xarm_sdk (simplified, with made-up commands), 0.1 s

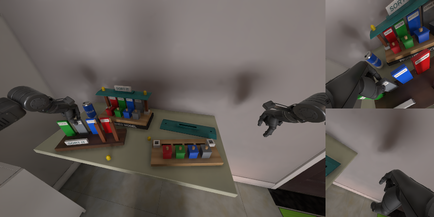R 498 -465 120, 0 0 -100, 95 -31 0, 37, tips 15 11 124, 15 83 126, 6 43 74, -10 40 66, -21 39 59. L 529 459 121, 0 0 -100, -99 -15 0, 1, tips 15 -34 124, 16 -56 125, 6 -44 72, -10 -40 64, -21 -39 58. Base. Camera 119 2 500, 81 2 -58, 3 -100 0
right.set_servo_cartesian([498.0, -464.6, 120.3, -179.8, 0.0, 72.2])
right.set_gripper_position(331)
right.move_thumb(15.0, 10.8, 124.4)
right.move_index(15.4, 82.8, 125.7)
right.move_middle(5.8, 43.4, 73.8)
right.move_ring(-9.9, 40.0, 65.8)
right.move_little(-21.1, 39.0, 59.4)
left.set_servo_cartesian([528.6, 459.0, 120.8, 179.9, 0.2, -81.6])
left.set_gripper_position(5)
left.move_thumb(15.3, -34.4, 124.5)
left.move_index(16.1, -56.2, 125.4)
left.move_middle(6.2, -43.8, 72.3)
left.move_ring(-10.1, -40.0, 64.4)
left.move_little(-21.1, -39.4, 57.9)
base.move(0.0, 0.0, 0.0)

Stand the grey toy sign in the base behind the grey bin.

right.set_servo_cartesian([497.9, -464.8, 120.3, -179.8, 0.0, 72.2])
right.set_gripper_position(328)
right.move_thumb(15.0, 10.9, 124.4)
right.move_index(15.4, 83.0, 125.7)
right.move_middle(5.8, 43.4, 73.9)
right.move_ring(-9.9, 40.0, 65.9)
right.move_little(-21.6, 39.1, 59.7)
left.set_servo_cartesian([530.4, 458.2, 146.6, 180.0, 0.2, -81.6])
left.set_gripper_position(0)
left.move_thumb(16.1, -45.7, 121.2)
left.move_index(18.3, -44.8, 121.6)
left.move_middle(6.2, -43.8, 69.3)
left.move_ring(-10.1, -40.0, 61.4)
left.move_little(-20.1, -39.5, 54.9)
base.move(0.0, 0.1, 0.0)
